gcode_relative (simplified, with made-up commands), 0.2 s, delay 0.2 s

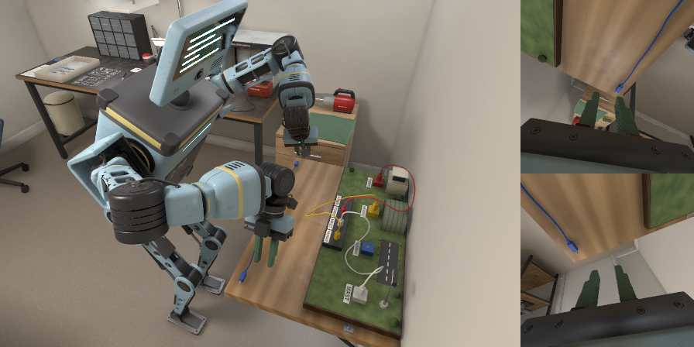R 505 -277 120, 3 -43 -90, 99 -11 9, 27. L 468 208 121, 3 45 -89, -97 -21 -14, 27. Base. Camera 690 -740 792, -30 72 -62, 93 37 -2

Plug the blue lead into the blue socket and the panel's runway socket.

T1 G91 G1 X-22.1 Y2.6 Z-24.1 A-6.5 B2.2 C2.0 S26.7
T2 G91 G1 X-14.0 Y22.0 Z-23.2 A5.8 B3.6 C-3.4 S26.7
